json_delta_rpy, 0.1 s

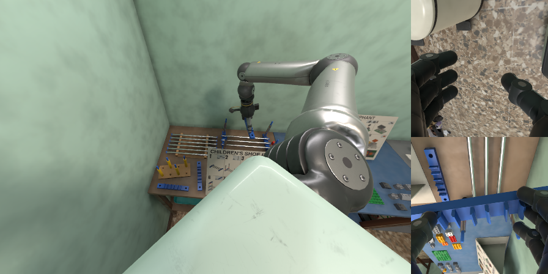R 370 -614 1031, -18 -22 -96, 72 -70 2, 99, tips 0 -58 144, 23 49 147, 0 58 146, -23 48 147. L -191 317 524, -33 25 -91, 50 -77 -39, 50, tips 0 34 145, 23 -33 147, 0 -33 147, -23 -33 147. Base. Head -41 52. Camera 113 -48 1616, 46 -41 -79, -66 -75 0

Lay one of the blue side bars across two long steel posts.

{"right": {"position": {"x": -1.0, "y": -1.2, "z": -0.4}, "rotation": {"roll": 0.1, "pitch": -0.1, "yaw": 0.0}, "grip": 0.66}, "left": {"position": {"x": -0.5, "y": -0.6, "z": 0.1}, "rotation": {"roll": 0.2, "pitch": -0.1, "yaw": 0.0}}, "base": {"forward": -5.3, "left": -5.3, "turn_left": -2.1}}
